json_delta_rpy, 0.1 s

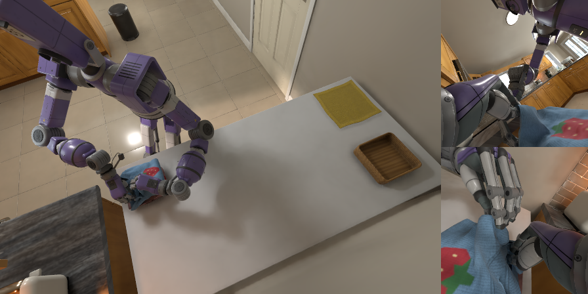R 402 163 878, -5 17 -98, 78 62 7, 0, tips 16 42 123, 22 57 125, 4 56 124, -12 52 122. L 355 200 959, 15 -78 -61, -10 60 -79, 0, tips 13 -41 125, 20 -54 126, 4 -46 125, -13 -47 122. Base. Camera 487 727 1833, -41 -24 -88, -35 93 -9

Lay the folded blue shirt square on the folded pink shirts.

{}
